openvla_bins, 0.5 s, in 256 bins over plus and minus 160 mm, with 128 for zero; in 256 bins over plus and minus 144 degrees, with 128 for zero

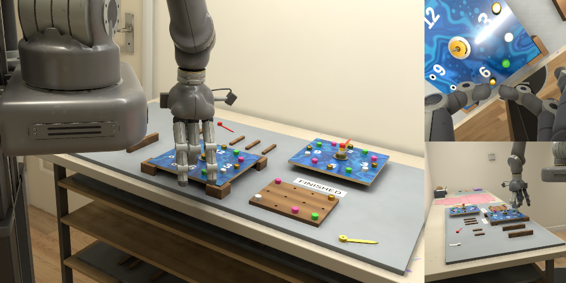R -54 38 1038, -6 93 37, 23 37 -90, 11, tips 0 -19 156, 30 104 171, 0 15 159, -30 105 171. Base. Camera 487, 6 -93 -36

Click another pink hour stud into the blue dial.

204 152 89 128 128 128 24 128 128 128 128 137 122 128 128 128 128 136 122 128 128 128
